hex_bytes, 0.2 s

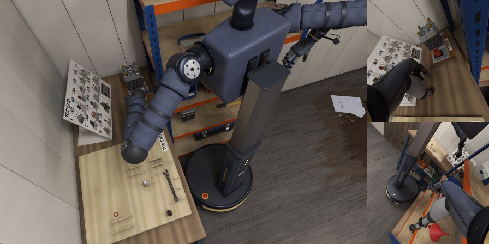R 577 893 954, 0 100 0, -88 0 -47, 96, tips 15 -12 123, 21 106 124, 4 106 125, -13 107 122, -28 104 102. L -278 980 758, 0 100 1, 56 1 -83, 18, tips 15 -24 124, 15 -70 126, 6 -44 74, -10 -41 65, -21 -39 60. Base. Camera 1135, -3 83 55, 100 4 0

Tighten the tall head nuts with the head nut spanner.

8008008008008008000008008008008008008008008008008008008008008008007449B088781280C63DD0A800800800800800800800800800800800800800800800800800800
